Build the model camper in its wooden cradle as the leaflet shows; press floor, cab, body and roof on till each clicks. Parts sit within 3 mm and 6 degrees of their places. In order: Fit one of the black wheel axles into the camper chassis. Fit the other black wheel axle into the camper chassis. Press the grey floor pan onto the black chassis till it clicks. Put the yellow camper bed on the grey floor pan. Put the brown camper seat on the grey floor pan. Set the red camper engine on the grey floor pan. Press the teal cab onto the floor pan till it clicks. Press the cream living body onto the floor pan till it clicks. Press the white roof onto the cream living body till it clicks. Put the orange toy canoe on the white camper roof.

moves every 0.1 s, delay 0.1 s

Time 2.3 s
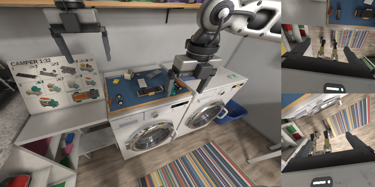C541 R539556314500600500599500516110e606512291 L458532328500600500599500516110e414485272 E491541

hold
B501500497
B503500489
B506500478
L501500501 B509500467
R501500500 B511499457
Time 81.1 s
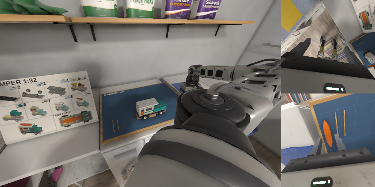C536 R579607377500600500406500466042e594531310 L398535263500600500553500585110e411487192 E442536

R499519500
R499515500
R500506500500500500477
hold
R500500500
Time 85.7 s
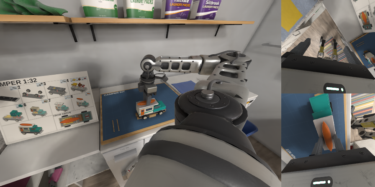C536 R509584350500600500533500406058e579530331 L398535262500600500553500585110e411487192 E442536

R510464503
R513472505
R513483505
R509493503
hold
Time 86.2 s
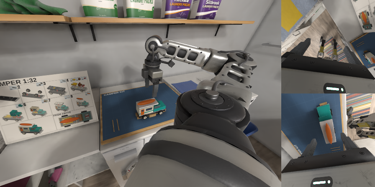C536 R514569352500600500533500406080e581530329 L398534263500600500553500585110e411487192 E442536

hold
hold
hold
hold
hold
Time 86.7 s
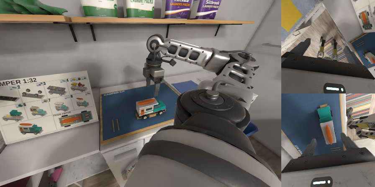C536 R515569352500600500533500406080e581530329 L398534263500600500553500585110e411487192 E442536

hold
hold
hold
hold
hold
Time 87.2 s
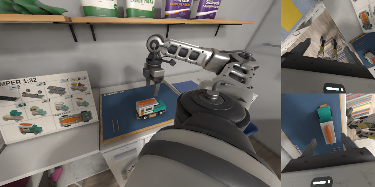C536 R515569352500600500533500406080e581530329 L398534263500600500553500585110e411487192 E442536

done
